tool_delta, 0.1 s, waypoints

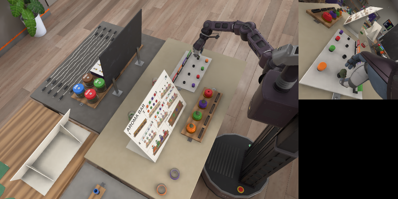R 259 1146 1112, 0 100 0, -70 0 -72, 35, tips 12 16 105, 20 63 105, 6 64 105, -8 34 55, -18 33 50. Base. Camera 1201, -7 83 55, 100 8 0

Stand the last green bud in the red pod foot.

R500500509500500500492t501504499i500498500m500498500l500500500 B500500500
